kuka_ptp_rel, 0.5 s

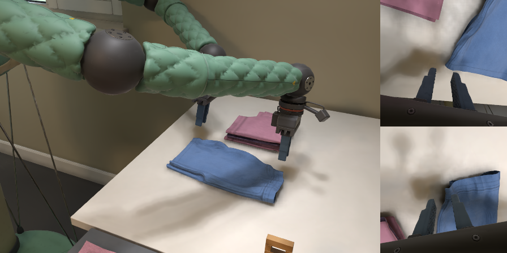R joints 74 -2 -94 46 75 -84 61, 927 134 74, -3 -17 -98, -16 -97 17, 28. L joints 58 56 -81 109 77 -77 43, 656 274 72, -12 -12 -98, -14 -98 14, 27. Torso joints 780. Base. Camera 903 -763 622, -23 85 -47, 96 26 0

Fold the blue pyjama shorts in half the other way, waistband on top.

R: PTP_REL {A1 0.58, A2 5.85, A3 0.13, A4 9.24, A5 -0.94, A6 2.48, A7 -6.91}
R: GRIP(30.7)
L: PTP_REL {A1 2.99, A2 -1.08, A3 -0.97, A4 -0.43, A5 -0.82, A6 -0.75, A7 -10.26}
L: GRIP(31.1)
SET_base({forward 0.1, left -0.1, turn_left -0.06})
